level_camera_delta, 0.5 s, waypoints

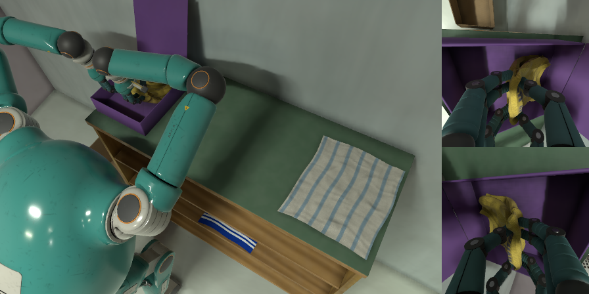R -312 832 776, 11 93 36, -50 37 -78, 5, tips 0 -11 144, 12 10 145, -12 11 146. L -383 831 822, 29 92 25, 50 -37 78, 5, tips 0 11 145, 12 -11 146, -12 -11 146. Base. Camera 1758, -5 83 55, 100 6 0

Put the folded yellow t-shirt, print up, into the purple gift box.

R493505490497500502495t500511495i500492497m500491497 L493505489496501502495t500488495i500510496m500509496 B500500500
